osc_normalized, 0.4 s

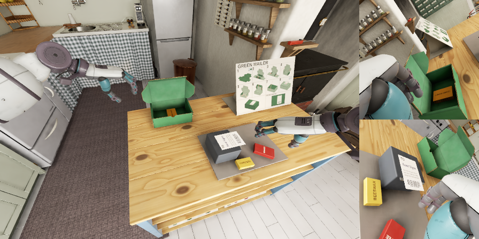R 456 -478 123, 23 -16 -96, 64 77 3, 106, tips 21 -5 154, 30 121 155, 5 121 155. L 770 108 223, 8 -24 -97, -31 92 -25, 56, tips 22 -20 153, 30 -97 155, 6 -96 154. Base. Head -13 45. Camera 222 -18 572, 69 -16 -71, -22 -97 0

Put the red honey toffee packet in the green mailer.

[-0.025, 0.016, -0.334, 0.000, 0.000, 0.035, -0.78, 0.000, 0.000, 0.000, 0.000, 0.000, 0.000, 0.000, 0.000, 0.000, 0.000, 0.000, 0.000, 0.000, 0.000, 0.000, 0.06, 0.000, 0.000, 0.000, 0.000, 0.000, 0.000, 0.000, 0.000, 0.000, 0.000, 0.000, 0.000, 0.000, 0.000]
